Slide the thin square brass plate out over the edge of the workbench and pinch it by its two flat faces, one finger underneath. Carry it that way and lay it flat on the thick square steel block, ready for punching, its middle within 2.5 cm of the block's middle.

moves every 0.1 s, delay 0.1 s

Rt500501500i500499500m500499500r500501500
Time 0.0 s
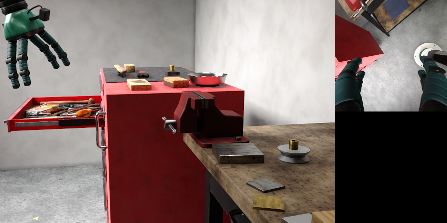C511 R423523488530595511462523410126t518426647i518574647m482574647r482426647e381409434

R505501496502505501500t500512500i500488500m500488500r500512500
R513504489504512502500
R522506481507520502500t500511499i500489499m500489499r500511499
R530508476509527503500t500507499i500490499m500490499r500510499
R534508475510531503500t500506500i500489500m500489500r500511500
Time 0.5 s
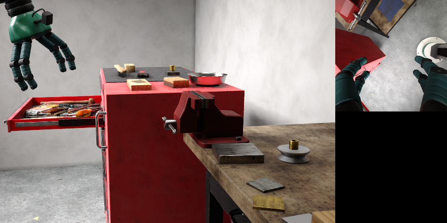C511 R431525482530595512439529426102t518441646i518559647m482559647r482441647e385409432

R536509475510532503500t500505500i500488500m500488500r500512500
R538509475511532503500t500505500i500488500m500488500r500512500
R540509475511533503500t500507500i500495500m500495500r500505500
R541508477511533502500t500508500i500495500m500495500r500505500
R541508478511532501500t500509500r500503500
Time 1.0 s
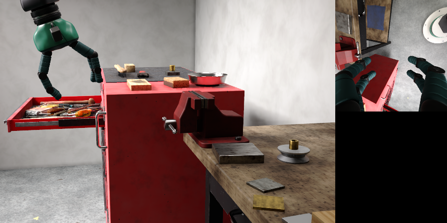C511 R451530469531594512408533479079t518450647i518546647m482546647r482454647e396412430

R542508478511532501500t500500501i500493500m500493500r500507500
R545507478511533501500t500509500i500479498m500479498r500521498
R547508478511534500500t500502500i500499500m500499500r500501500
R547508478511533500500t500503499i500505500m500505500r500495500
R548507477511533500500t500499500
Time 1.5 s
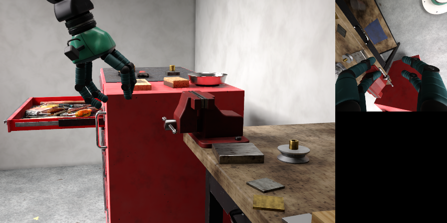C511 R475535458537592511414529541064t518457647i518537646m482537646r482463646e411417429

R549506477511533500500
R549507477511533499500
R550507477511534499500
R550507476512534499500
R550507476512534498500
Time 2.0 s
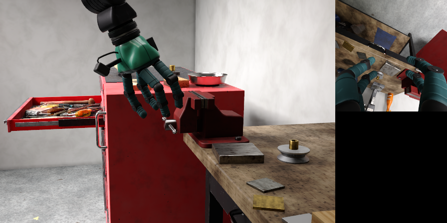C511 R500538446542591506454515587069t518457647i518542646m482542646r482458646e426426425

R549507475512534498500
R548507475512533498500
R547507474512533498500
R546507473512533499500
R544507473512534499500
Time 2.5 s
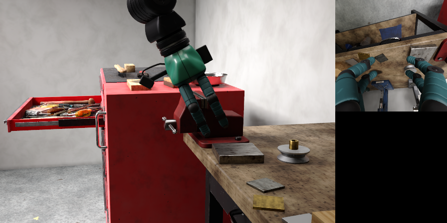C511 R526542432545589499513495599069t518457647i518542646m482542646r482458646e440438421

R542508472513533498500
R540508472513533498500
R537508472513533498500
R535509472513533499500
R532510472514533499500
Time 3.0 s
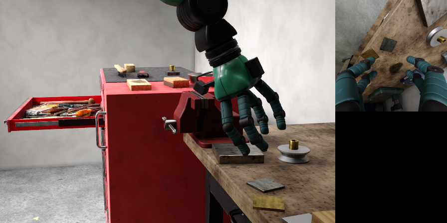C511 R546547418544589493565473571069t518457647i518542646m482542646r482458646e453454415

R528510473514533498500
R525511473514533498500
R522511475514532499500
R519513476514532499500
R514512479512530499500
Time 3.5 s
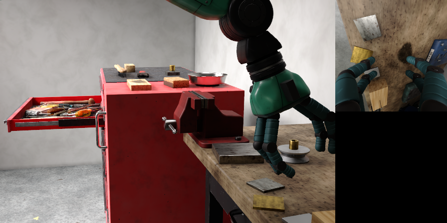C511 R559552404540591491591461514069t518457647i518542646m482542646r482458646e461473408

R509511483511525499500
R505508488508519499500
R503506492506513499500
R502503496503507500500
R501501498501503500500
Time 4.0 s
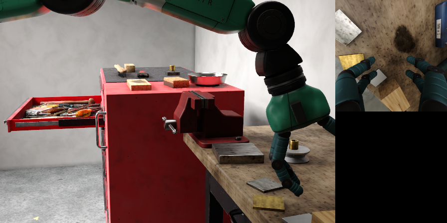C511 R561556398538592491590461480069t518457647i518542646m482542646r482458646e464482405

hold
hold
R500501500500500500500
R499508501
R498516501
R498518501
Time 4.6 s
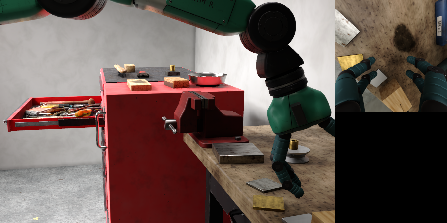C511 R561559398538592491590461479069t518457647i518542646m482542646r482458646e464483405

R498514500
R496507501
R494503502
R495501505500495500500
R496501507500490500500
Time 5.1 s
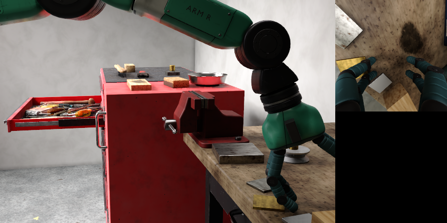C511 R559563399538592491590461479067t518459647i518542646m482542646r482458646e464481405

R495501509500486500500
R494501510500484500500t500497500
R494501510500484500500
R495501509500486500500t500496500
R495501506500490500500
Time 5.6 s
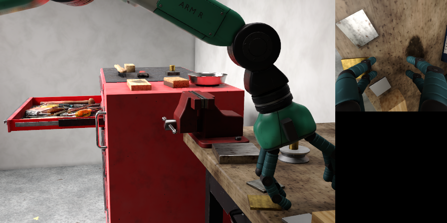C511 R557563404539592501592461503067t518459647i518542646m482542646r482458646e462476404

R495501504500494500500t500496500
R496501501500497500500
R498500500500499499500t500496500
R499495500499501494500t500496500
R499489500498502489500t500499500i500499500m500499500r500501500
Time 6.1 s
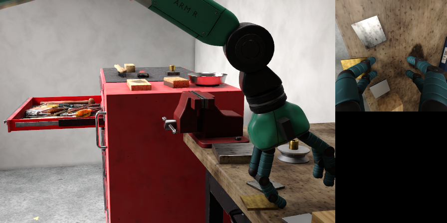C511 R555563405540592504591460510069t518458646i518542646m482542646r482458646e461472404

R495485500498502487500t500506500i500492500m500492500r500508500
R490486500498502486500t500514499i500483498m500483498r500517498
R486489499499501486500t500522496i500472494m500472494r500528494
R483490499499501485500t500502500i500498500m500498500r500502500
R480492497499501485500i500508502m500508502r500492502
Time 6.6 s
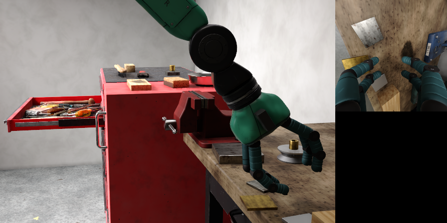C511 R551557405561579500579440509033t518473644i518522643m482522643r482478643e455456405

R477495498500500485500t500494502i500511503m500511503r500489503
R476499498501500485500i500504501m500504501
R476502497502499485500t500504500i500497500m500497500r500502500
R476504497502499485500t500505500i500491499m500491499r500509499
R476507497502498484500i500496500m500496500r500504500
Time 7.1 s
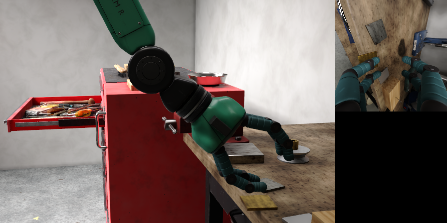C511 R539555404580560501560420508047t518468646i518531646m482531646r482468646e452452403

R478510497503498484500t500501500
R480513497503498485500t500509498i500489498m500489498r500511498
R483517498503498485500t500504500i500497500m500497500r500503500
R486520498503497484500t500504501i500496501m500496501r500504501
R490523498503497483500t500499501i500500501m500500501r500500501
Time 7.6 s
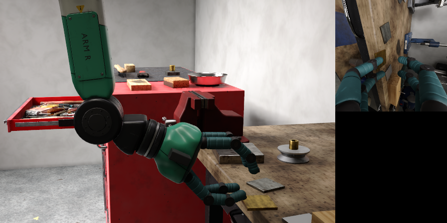C511 R529561403593536507536407505030t518476646i518522645m482522645r482478645e459466399

R494524498503498484500t500507498i500489497m500489497r500511497
R498520499503499488500t500501500i500499500m500499500r500501500
R500514500502499491500t500507499i500491498m500491498r500508498
R500507500t500498501i500505502m500505502r500495502
R500504500500500498500
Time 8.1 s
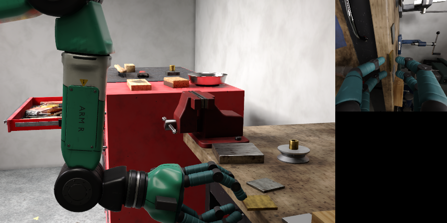C511 R527570402598515511515401502019t518481646i518516645m482516645r482483645e464485395

R501500500500500499500t500497501
hold
R500500500
hold
hold
R507499502500501500500t500502499i500496499m500496499r500504499
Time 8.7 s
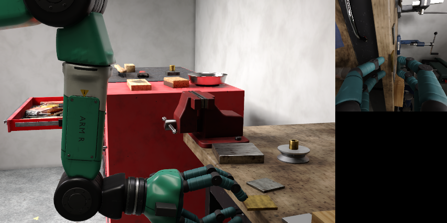C511 R527570402598514511514401502027t518478647i518521647m482521647r482478647e464486395

R513498503500503500500t500509497i500487496m500487496r500512496
R513498503t500505500i500495500m500495500r500505500
R509500501i500497501m500497501r500503501
Ri500503502m500503502r500497502
Rt500507498i500489496m500489496r500511496
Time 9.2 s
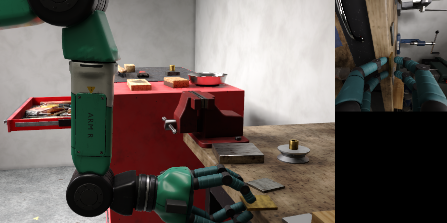C511 R532570403599514508514401501015t518484646i518515646m482515646r482485646e464486398

Rt500500501i500499500m500499500r500501500
R500500500t500505498i500492497m500492497r500508497
Rt500510495i500485493m500485493r500515493
Rt500520490i500473485m500473485r500527485
Ri500475486m500475486r500527485
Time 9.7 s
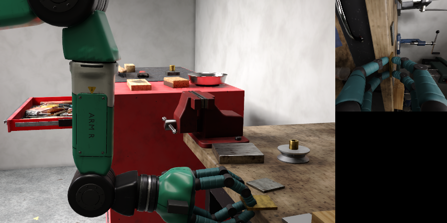C511 R532570403599514508514401501001t518490644i518507643m482507644r482491644e464486398

R500498500i500477487
R500495500
R502489500500500503500
R505481500499500507500t500516492
R510474501499500511500
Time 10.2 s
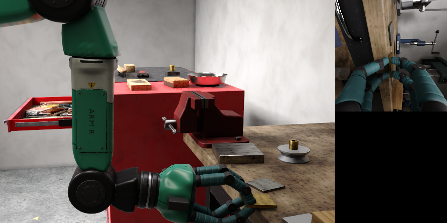C511 R532567403598517508517401501000t518491644i518506643m482507643r482492644e463479398

R514473502499500514500
R514479501499500512500
R510486501499500508500
R506494500500500504500
hold
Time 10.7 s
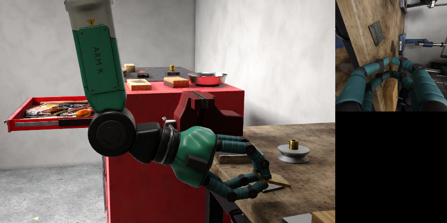C511 R538557404594535508534406503000t518491644i518506643m482507643r482492644e458463400

hold
hold
R498495511499494502500
R496491523499488504500
R494487534498484505500
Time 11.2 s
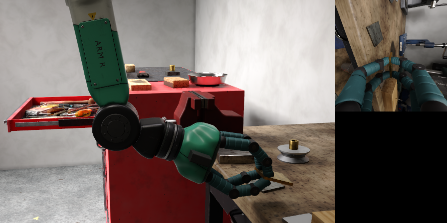C511 R538556406592537513536407505000t518491644i518506643m482507643r482492644e456460400

R493488539498483506500
R493489543498483506500
R493491545498483506500
R493493547498482506500
R492495546498482505500
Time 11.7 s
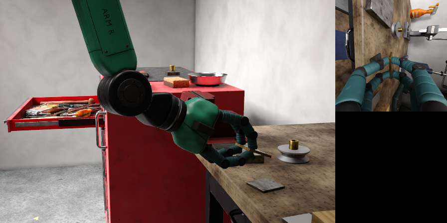C511 R534551429580547537542412521000t518491644i518506643m482507643r482492644e452452406

R493498545497482505500
R493501543497482505500
R494505538497483505500
R495508530497485505500
R497508520497489503500
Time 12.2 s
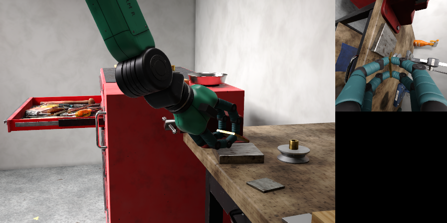C511 R530552451561556557541417538000t518491644i518506643m482507643r482492644e452453413

R498506511498493502500
R499504505499496501500
R500502502
R500500501501499500500
hold
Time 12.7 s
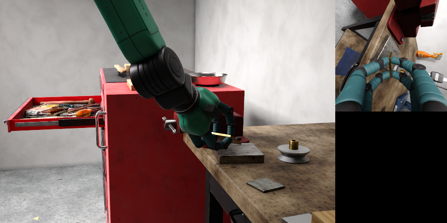C511 R529554456554559561539419544000t518491644i518506643m482507644r482492644e453455414

R500500500500500500500
R500500500
hold
R500503500
R500509500
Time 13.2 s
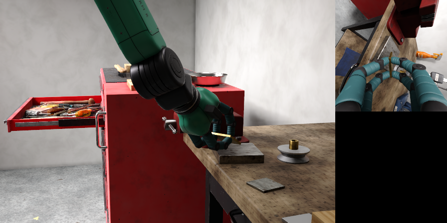C511 R529554456553559561539419544000t518491644i518506643m482507644r482492644e453455414

R500512501t500508496i500488494m500487494r500514494
R499510500t500499500i500499500m500499500r500501500
R498507499t500498500i500502500m500502500r500498500
R498505498t500496500i500504500m500504500r500496500
R499504498499501501500t500491500i500512500m500511500r500491500
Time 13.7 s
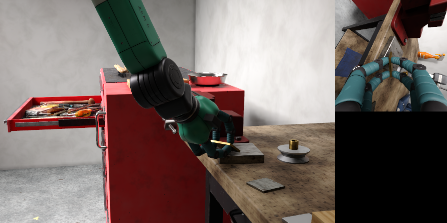C511 R528559456553559561539419544003t518488644i518508644m482509644r482489645e455458414

R500503500498500502500t500489502i500514502m500512502r500488501
R500503501496500503500m500510502r500488501
R501506502495500504500t500497502i500506502m500506502r500490501
R502507503495500505500t500499501i500503501r500493501
R503506503495500505500m500502501r500500501
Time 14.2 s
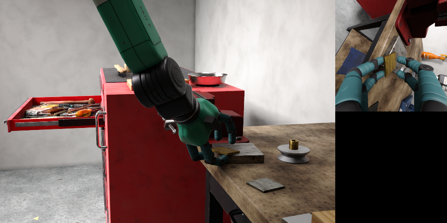C511 R529562456551565557543424549029t518477647i518522646m482521646r482474646e455459416

R501503500495500505500r500503500
R496501496494500505500m500501500r500504500
R494496494494500505500r500503500
R494491494495500505500
R498488498495500505500
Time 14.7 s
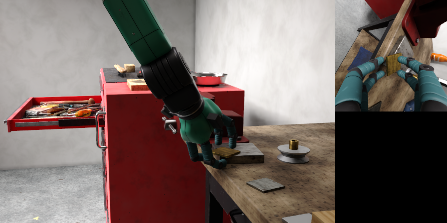C511 R527562455544574550549433556029t518477647i518522646m482523647r482476647e453455417

R503490504495500505500
R508494509494500505500
R511498512494500505500
R512500512495500504500
R512501513
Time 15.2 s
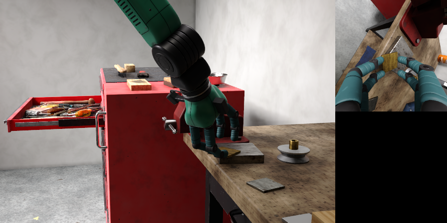C511 R530559458537582543554443562029t518477647i518522646m482523647r482477647e453456421

R512501514
R512501514
R511500511
R508500508
R504500505
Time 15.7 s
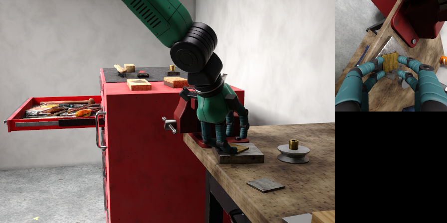C511 R536559464536583542555445562029t518477647i518522646m482523647r482477647e455461425

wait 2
R500500500
hold
R500499500t500494500i500506501m500506500r500494500
R500493499
R500485499i500505500
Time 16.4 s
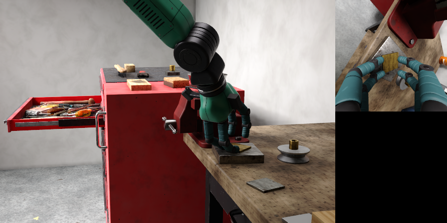C511 R536559465537583542555444562035t518474647i518525647m482525647r482475647e454461425

R498473498499501500500t500492500i500509500m500509500r500491500
R496463497499501501500t500495500i500506500m500505500r500495500
R496456496499500501500t500487500i500514500m500514500r500487500
R497456496499500502500
R498466497
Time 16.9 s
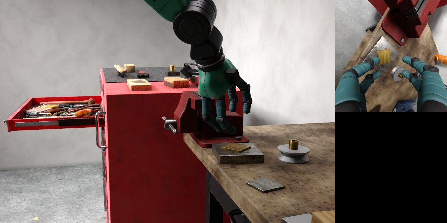C511 R535542463536584540556446563059t518462647i518537647m482537647r482463647e448449424

R498479497499500501500
R499491498m500501500
hold
hold
hold
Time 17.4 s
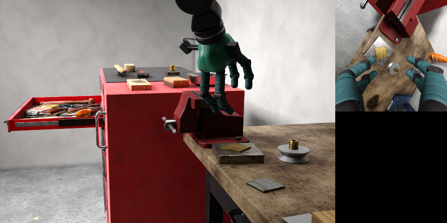C511 R535534462535585540557447563069t518457647i518543647m482543647r482458647e447446423

hold
hold
hold
hold
hold
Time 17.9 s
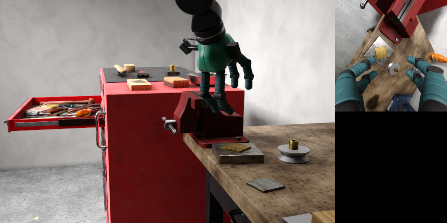C511 R535534462535585540557447563069t518457647i518543647m482543647r482458647e447446423

hold
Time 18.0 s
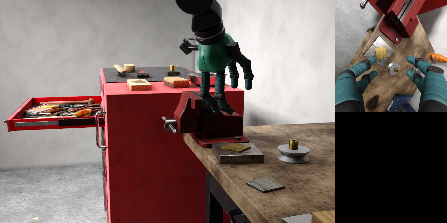C511 R535534462535585540557447563069t518457647i518543647m482543647r482458647e447446423

hold
hold
hold
hold
hold
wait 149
done
